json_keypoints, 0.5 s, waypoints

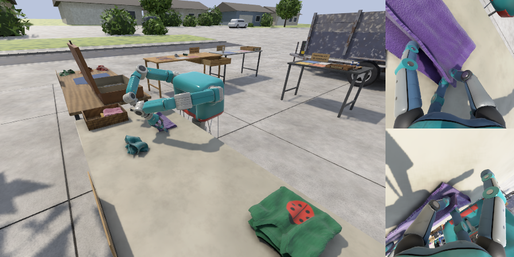R 412 -114 29, -61 1 -79, -79 0 61, 0, tips 0 -6 125, 76 0 122, 0 4 127, -76 0 122. L 423 124 29, -61 0 -79, -79 0 61, 0, tips 0 6 124, 76 0 122, 0 -6 127, -75 0 122. Base. Camera 892 1174 640, -50 -72 -49, -82 58 -1
{"right": {"points": [485.5, -115.7, 124.2, 420.3, -114.4, 23.0, 404.4, -114.3, 35.2], "thumb": [0.0, -6.2, 125.2], "index": [75.6, 0.0, 121.7], "middle": [0.0, 4.3, 127.0], "ring": [-75.7, 0.0, 121.6]}, "left": {"points": [496.3, 124.6, 123.6, 415.1, 124.4, 34.7, 430.9, 124.4, 22.4], "thumb": [0.0, 6.4, 124.0], "index": [75.7, 0.0, 122.0], "middle": [0.0, -6.2, 127.3], "ring": [-75.2, 0.0, 121.8]}, "base": [0.0, 0.0, 0.000]}

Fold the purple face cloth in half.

{"right": {"points": [487.4, -115.6, 121.7, 422.1, -114.3, 20.6, 406.3, -114.2, 32.8], "thumb": [0.0, 15.1, 111.5], "index": [76.1, 0.0, 122.1], "middle": [0.0, -25.6, 107.3], "ring": [-75.6, 0.0, 122.3]}, "left": {"points": [498.4, 124.8, 120.6, 416.9, 124.6, 32.0, 432.7, 124.6, 19.7], "thumb": [0.0, -11.9, 112.1], "index": [75.9, 0.0, 122.2], "middle": [0.0, 24.8, 106.3], "ring": [-76.0, 0.0, 121.3]}, "base": [-0.2, 0.0, 0.000]}
